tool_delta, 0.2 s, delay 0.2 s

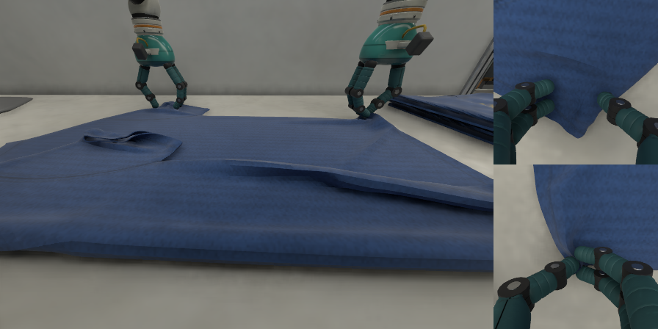R 260 103 387, 1 100 0, -100 1 0, 0, tips 0 -5 142, 12 7 144, -12 7 144. L -220 112 497, 0 100 0, -100 0 1, 45, tips 0 31 146, 12 -30 147, -12 -30 147. Base. Head 0 32. Camera 930, 0 53 85, 100 0 0

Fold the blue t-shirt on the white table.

R500500500t500523486i500480490m500481490 L500500504500500500484t500489497i500508498m500508498 B500500500
